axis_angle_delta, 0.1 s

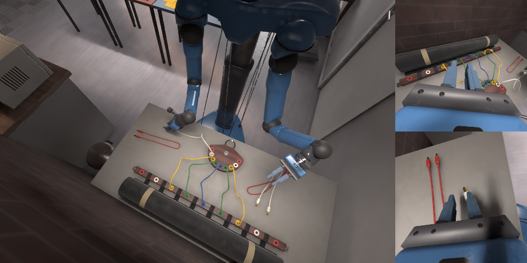R 390 -252 59, 16 -64 -75, -99 -9 -13, 27. L 514 369 306, 74 -51 -43, -57 -82 -1, 22. Base. Camera 774 158 1080, -38 -20 -90, -44 90 -1

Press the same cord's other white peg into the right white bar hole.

right position: -0.5 -0.4 0.1; rotation: -0.54 0.56 0.62 8.2
left position: 0.0 0.0 0.0
base: 0.0 0.0 0.0
